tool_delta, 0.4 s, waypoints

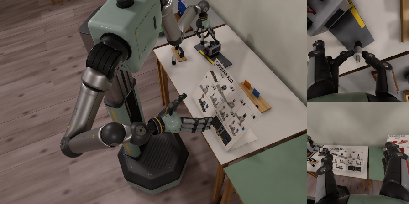R 65 773 545, 83 23 50, 52 0 -86, 126, tips 0 -75 145, 23 74 147, 0 74 147, -23 74 147. L 215 1208 1482, 2 100 -1, -98 2 20, 17, tips 0 18 144, 23 -86 142, 0 -16 146, -23 -77 145. Base. Camera 2082, -9 79 61, 99 11 0

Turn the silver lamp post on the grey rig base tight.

R500500500500500500500 L500500500500499452503t500502500i500500500m500499500r500499500 B500500500
